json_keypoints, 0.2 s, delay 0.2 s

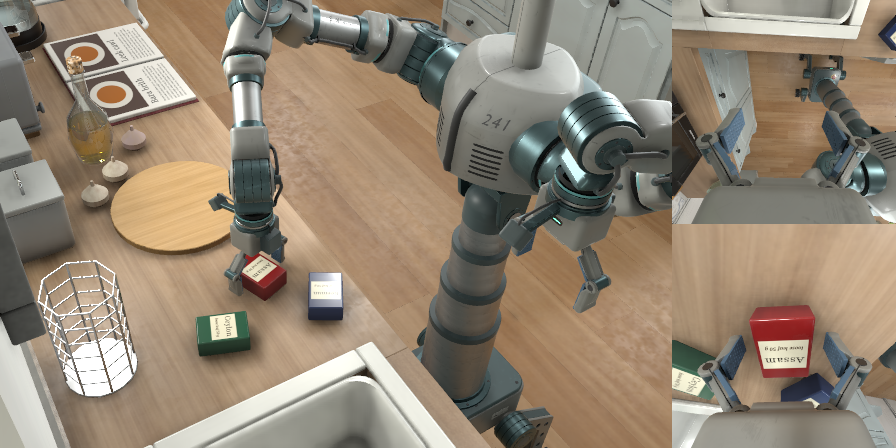R 482 -68 14, 0 1 -100, -94 -33 0, 96. L 301 391 336, 0 0 -100, 0 -100 0, 96. Base. Camera 871 777 995, -40 -62 -68, -85 52 3
{"right": {"points": [482.0, -69.1, 133.7, 536.9, -49.0, 14.0, 427.6, -87.8, 13.5]}, "left": {"points": [301.6, 391.2, 455.6, 301.4, 333.0, 335.7, 301.4, 449.0, 335.5]}, "base": [0.0, 0.0, 0.000]}

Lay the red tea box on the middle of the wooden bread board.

{"right": {"points": [482.1, -68.8, 133.2, 518.5, -55.3, 13.3, 446.0, -81.0, 13.1]}, "left": {"points": [301.6, 391.2, 455.5, 301.4, 333.0, 335.6, 301.4, 449.0, 335.4]}, "base": [0.0, -0.1, 0.000]}
